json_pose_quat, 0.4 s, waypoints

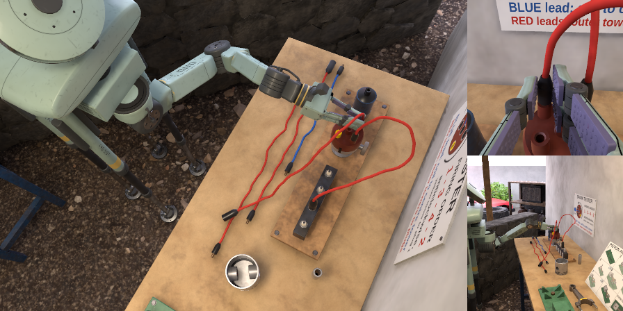R 819 234 181, 97 9 -22, 9 -100 -1, 15. Camera 860 -307 1145, -28 28 -92, 87 48 -11
{"arm": {"position": [0.819, 0.234, 0.181], "rotation": [0.031, -0.781, -0.032, -0.622], "gripper": 0.015}}

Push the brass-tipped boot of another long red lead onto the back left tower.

{"arm": {"position": [0.821, 0.234, 0.166], "rotation": [0.028, -0.787, -0.033, -0.615], "gripper": 0.008}}
